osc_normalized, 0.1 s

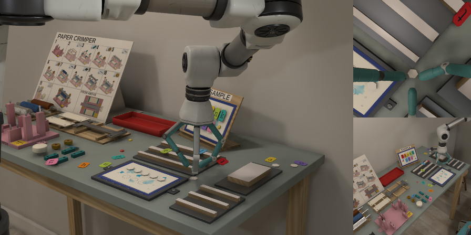R 519 -101 8, -1 4 -100, 21 -98 -5, 25, tips 0 -19 167, 17 10 167, -16 10 167. Base. Camera -344 -830 510, 71 64 -29, 67 -74 0

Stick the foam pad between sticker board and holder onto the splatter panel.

[0.000, -0.005, -0.050, 0.000, 0.000, 0.000, 0.71, 0.000, 0.000, 0.000, 0.000, 0.000, 0.000, 0.000, 0.000, 0.000, 0.000, 0.000, 0.000]
